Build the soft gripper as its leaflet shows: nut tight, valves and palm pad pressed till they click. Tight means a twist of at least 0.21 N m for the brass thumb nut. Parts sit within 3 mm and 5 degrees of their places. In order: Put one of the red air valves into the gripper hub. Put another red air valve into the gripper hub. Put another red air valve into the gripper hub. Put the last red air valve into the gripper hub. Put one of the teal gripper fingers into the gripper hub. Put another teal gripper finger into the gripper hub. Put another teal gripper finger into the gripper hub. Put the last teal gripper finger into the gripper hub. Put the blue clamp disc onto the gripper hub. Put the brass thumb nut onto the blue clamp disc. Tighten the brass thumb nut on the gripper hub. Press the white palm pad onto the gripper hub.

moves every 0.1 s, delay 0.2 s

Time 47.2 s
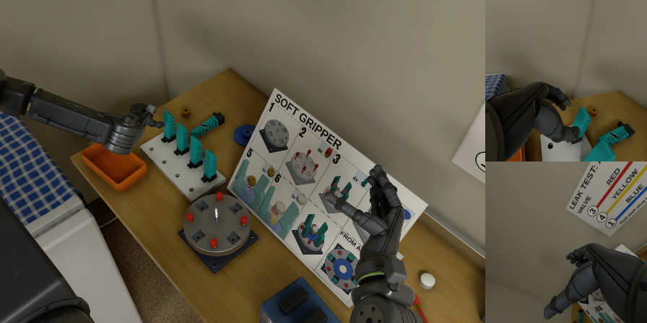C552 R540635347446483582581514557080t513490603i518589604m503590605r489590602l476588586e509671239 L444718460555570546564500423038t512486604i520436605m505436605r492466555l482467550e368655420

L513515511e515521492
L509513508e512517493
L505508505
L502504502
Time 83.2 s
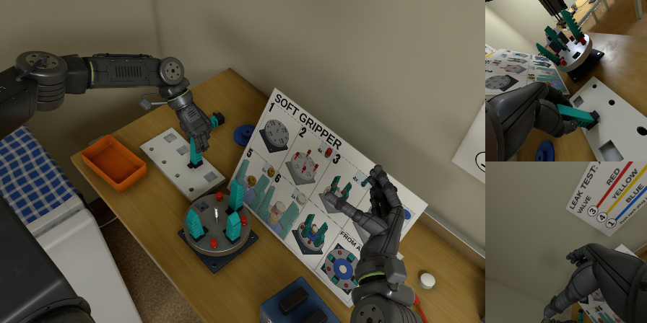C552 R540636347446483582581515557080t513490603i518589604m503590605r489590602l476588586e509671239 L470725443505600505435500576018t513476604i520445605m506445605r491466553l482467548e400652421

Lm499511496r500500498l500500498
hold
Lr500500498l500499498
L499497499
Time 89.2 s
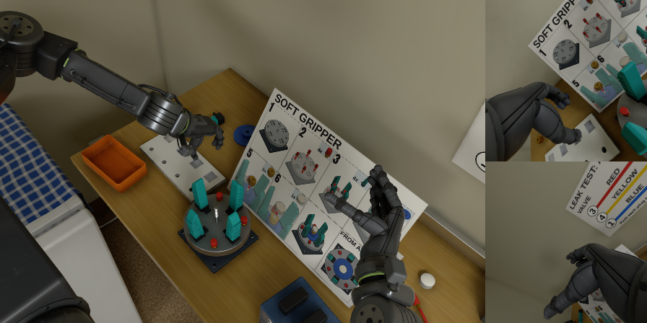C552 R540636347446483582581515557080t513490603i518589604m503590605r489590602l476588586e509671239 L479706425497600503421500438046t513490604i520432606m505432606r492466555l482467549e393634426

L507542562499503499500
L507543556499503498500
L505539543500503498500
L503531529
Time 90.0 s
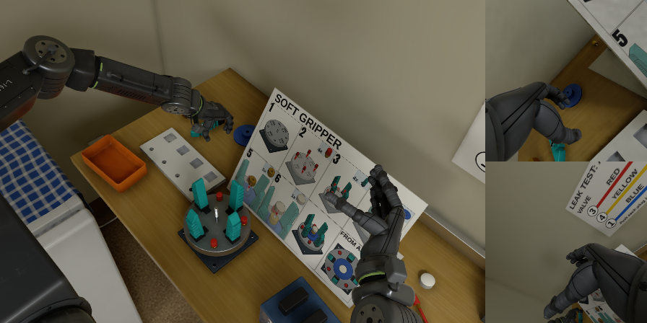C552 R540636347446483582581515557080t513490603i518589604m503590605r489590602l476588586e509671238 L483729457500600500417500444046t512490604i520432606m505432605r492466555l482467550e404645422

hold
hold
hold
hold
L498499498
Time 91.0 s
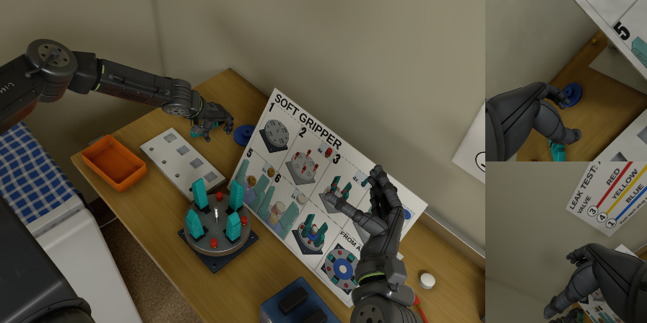C552 R540635347446483582581514557080t513490603i518589604m503590605r489590602l476588586e509671239 L483730457500600500417500444046t512490604i520432606m505432605r492466555l482467550e404646422

B503501499
B513502495
B526505491
B536506487
B540507486
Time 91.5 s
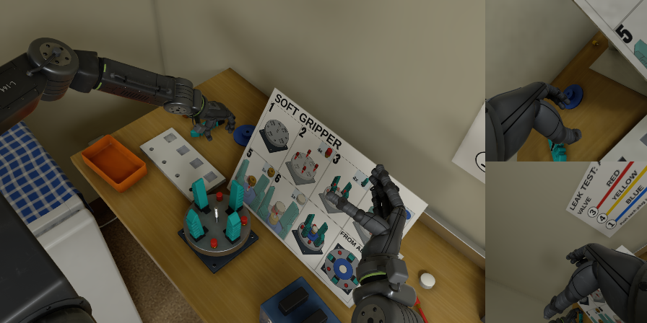C552 R542635347446483583582514556080t513490603i518589604m503590605r489590602l476588586e510671240 L486729458501600501417501445046t512490604i520432606m505432605r492466555l482467550e406646423

B537506487
B528505490
B514503495
hold
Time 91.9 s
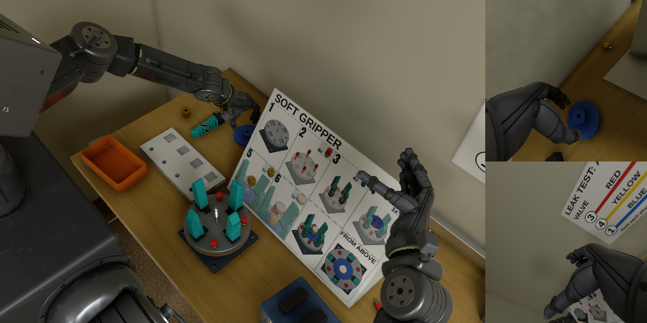C552 R555636358450483585584515553080t513490603i518589604m503590605r489590602l476588586e517671248 L503731470500600500415499448046t512490604i520432606m505432605r492466555l482467550e420646435

hold
hold
L501502500
hold
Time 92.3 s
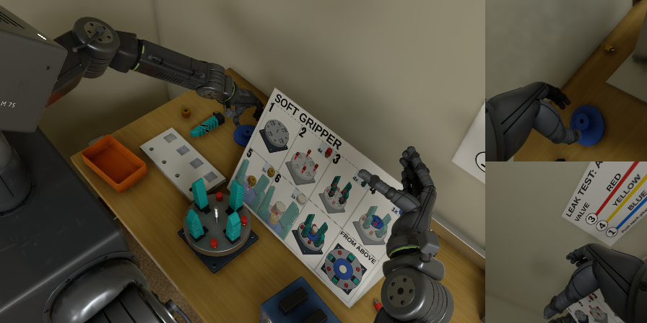C552 R554635356450483585584514553080t513490603i518589604m503590605r489590602l476588586e518671249 L503729469500600501414501448046t512490604i520432606m505432606r492466555l482467550e422645439

hold
hold
hold
hold
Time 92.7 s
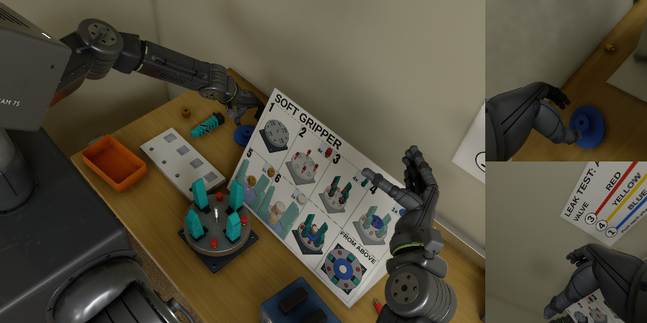C552 R556636357450483585584515552080t513490603i518589604m503590605r489590602l476588586e519671250 L504731470500600500414500448046t512490604i520432606m505432605r492466555l482467550e423646438

hold
hold
hold
hold
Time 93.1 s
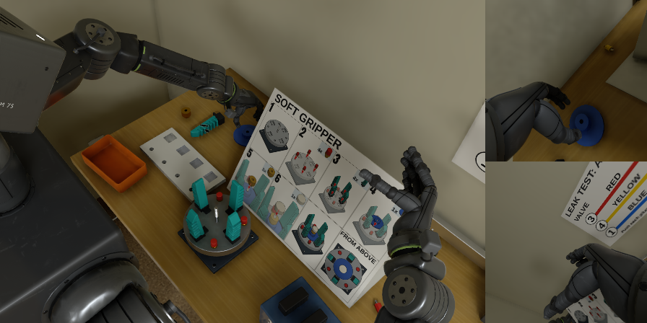C552 R555635357450483585584514552080t513490603i518589604m503590605r489590602l476588586e519671250 L503730470500600500414500448046t512490604i520432606m505432605r492466555l482467550e423646438

L498506499
L497514499
L498522499
L498526500
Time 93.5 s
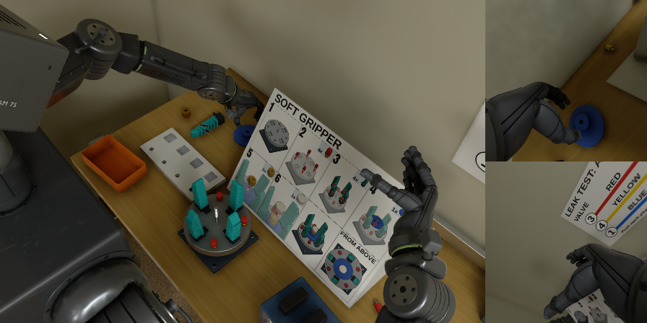C552 R555635357450483585584514552080t513490603i518589604m503590605r489590602l476588586e519671250 L504731470500600500414500448046t512490604i520432606m505432605r492466555l482467550e423646438

L499524500
L499520499
L498512499
hold
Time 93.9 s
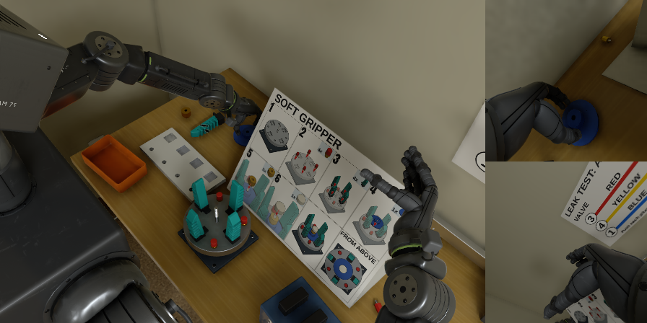C552 R555636357450483585584515552080t513490603i518589604m503590605r489590602l476588586e519671250 L503739470500600500414500449046t512490604i520432606m505432605r492466555l482467550e426651436

L498502499
hold
hold
hold
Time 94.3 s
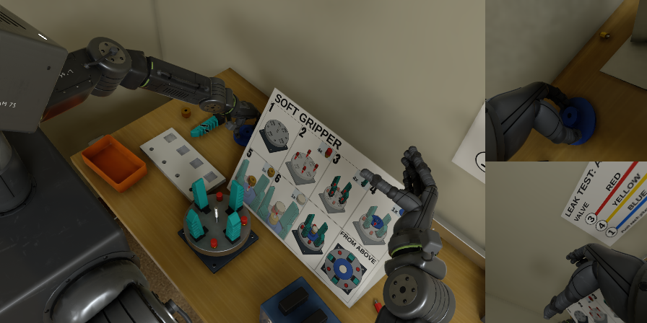C552 R555635357450483585584514552080t513490603i518589604m503590605r489590602l476588586e519671250 L503741470500600500414500448046t512490604i520432606m505432605r492466555l482467550e427654434

Lt500497501i500503500m500503500
L499500499t500491501i500508500m500509500
Lt500488500i500512500m500512500
Lt500489500i500508500m501508500
Lt500494499i500504499m500503499
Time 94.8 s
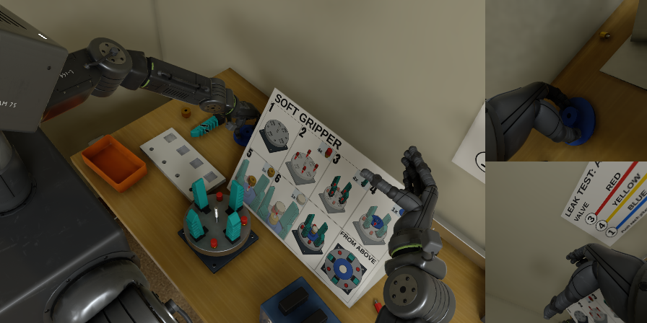C552 R555635357450483585584514552080t513490603i518589604m503590605r489590602l476588586e519671250 L503742470500600500414500448040t513488605i520435606m505435606r492466555l482467550e427654434

Lt501490497i500505498m500504498r500500498l500500498
Lt502484495i499508498m500507497
L498497499t502484495i499509498m500508497r500500497l501500498
L497487497500501500500t501484495i499510497m500509497l501499498
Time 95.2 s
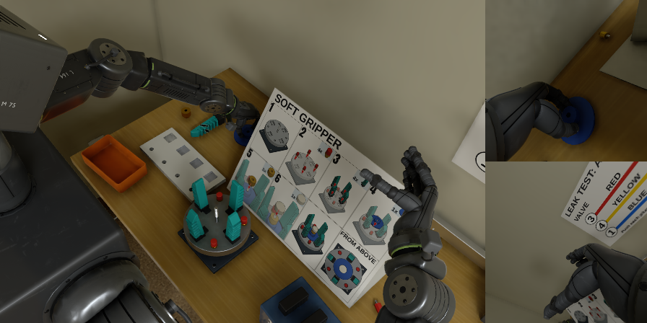C552 R555636357450483585584514552080t513490603i518589604m503590605r489590602l476588586e519671250 L504742470500600500414500448026t512480605i520442605m505442605r492466555l482467549e428654434

L495474495500503500500i499511497r500500498
L490460485500506500500r500500498l500500498e474468519
L483450473500510500500t501483496r500500498l500500498e464461523
L477447461500512500500e456460522
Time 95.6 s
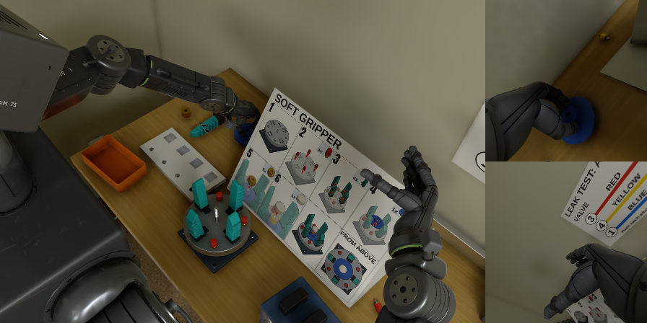C552 R555636357450483585584515552080t513490603i518589604m503590605r489590602l476588586e519671250 L503739470500600500414500449024t513479604i520443605m505443605r492466552l482466547e426652435

L473448452499514500500i498509498r500500498l500500498
L472452446499514500500
L474455442499514500500
L476458439499514500500t502483495r500499499l500499499
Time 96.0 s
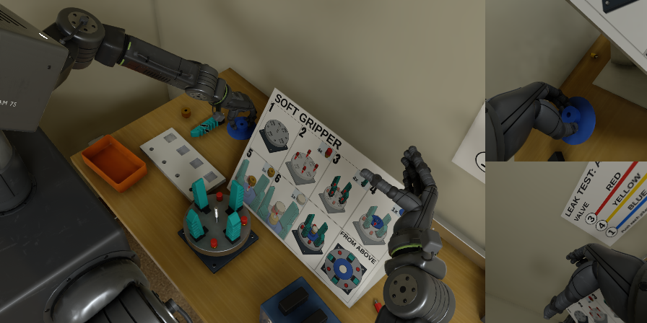C552 R555636357450483585584514553080t513490603i518589604m503590605r489590602l476588586e519671250 L498724461500600501409501459024t512479604i520443605m505444605r492466550l482466545e413641442

L477461437499514500500
L479463436499514501500e479482502
L481465434499515501500e487483501
L483467432499515501500t502483495r499499499e492485501
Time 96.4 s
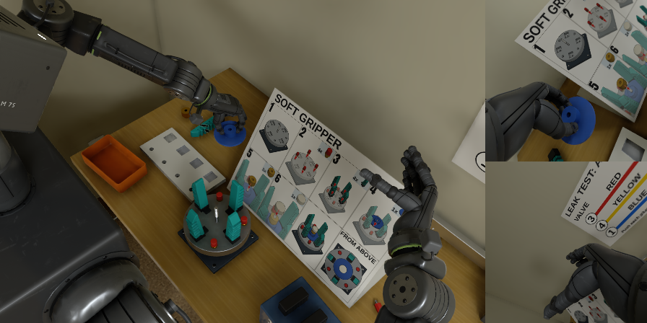C552 R555635357450483585584514553080t513490603i518589604m503590605r489590602l476588586e519671250 L491710442501600501404501473024t513479604i520443605m505444605r492466548l482465543e400634444

L485469431499515501500e500489500
L488472429499514500500e508492500
L490476428499514500500
L493482427499514500500
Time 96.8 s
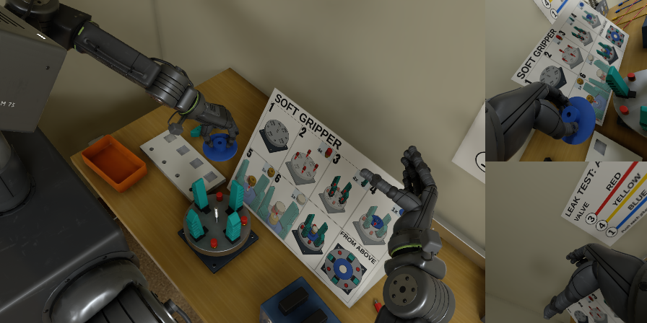C552 R555635357450483585584514553080t513490603i518589604m503590605r489590602l476588586e519671250 L486700422501600501401501488024t513479604i520443605m505444605r491465547l482465543e396630445

L496490428500514501500
L499505439500513501500
L500519455500510501500
L500531474499507500500e520522496
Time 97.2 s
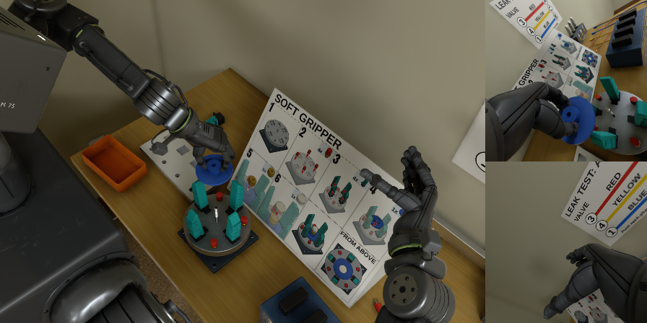C552 R555635357450483585584514552080t513490603i518589604m503590605r489590602l476588586e519671250 L484694400501600501400501503024t513479604i520443605m505444605r491465547l482465543e403629444

L499536488e512522496
L498533496
L498525498
L498514499
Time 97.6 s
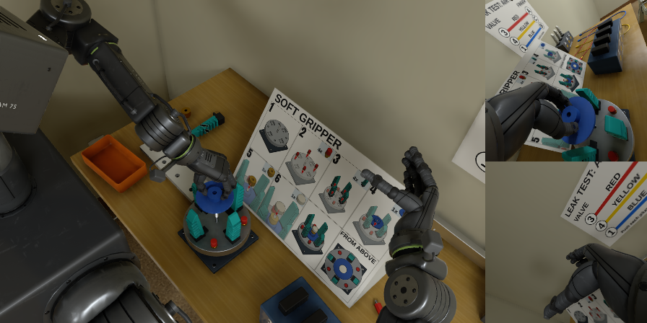C552 R555636357450483585584515552080t513490603i518589604m503590605r489590602l476588586e519671250 L485701388500600501401500512024t513479604i520443605m505444605r491465547l482465543e411635443

hold
hold
hold
hold
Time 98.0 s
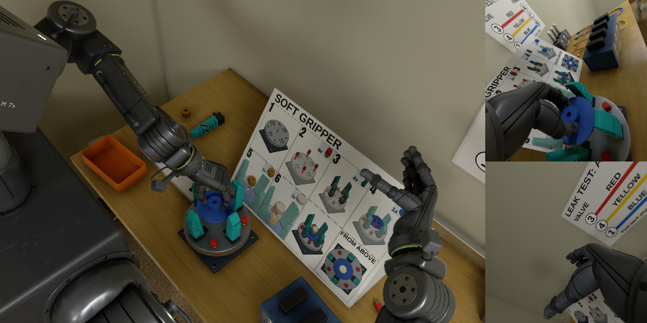C552 R555636357450483585584514552080t513490603i518589604m503590605r489590602l476588586e519671250 L485708388500600500401500513024t513479604i520443605m505444605r491465547l482465543e412639443

hold
hold
L499499500
L499499501
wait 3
L499501501499500500500
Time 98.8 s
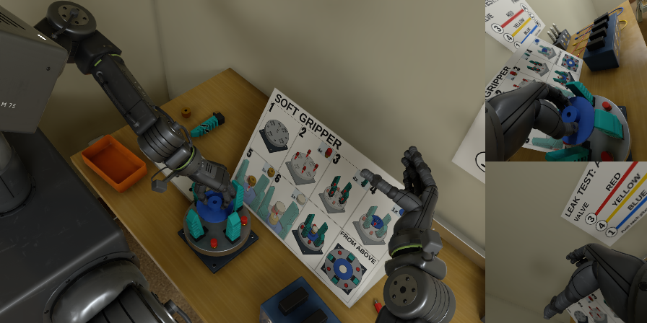C552 R555636357450483585584514552080t513490603i518589604m503590605r489590602l476588586e519671250 L485708388500600500401500513024t513479604i520443605m505444605r491465547l482465543e412639443

L500502502498500500500
L500504502
L499505502
L499505501499500500500
L499505500
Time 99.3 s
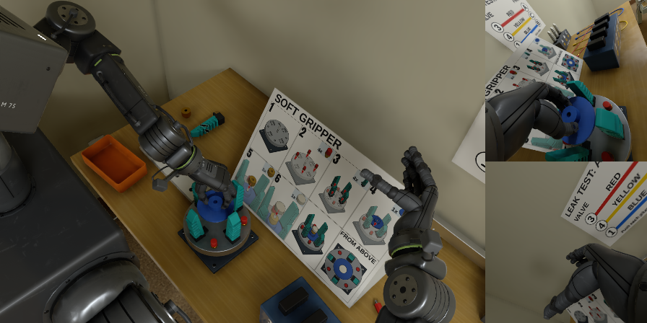C552 R555636357450483585584514552080t513490603i518589604m503590605r489590602l476588586e519671250 L485709389500600499401500513024t513479604i520443605m505444605r491465547l482465543e411639443

L499503500t501483495m499507498r500499500
hold
hold
hold
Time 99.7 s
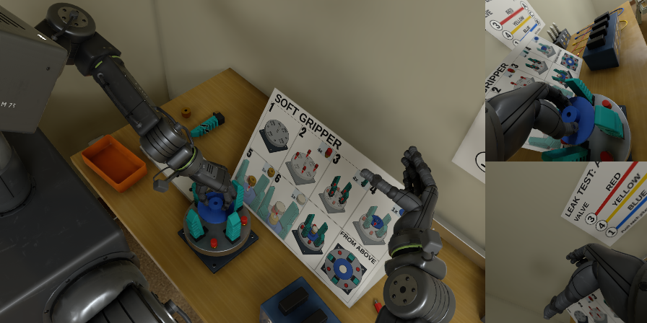C552 R555636357450483585584514552080t513490603i518589604m503590605r489590602l476588586e519671250 L485710389500600498401500513024t513479604i520443605m505444605r491465547l482465543e411640443

L498501500
L498503500
L499505500
L499506499
L499506499
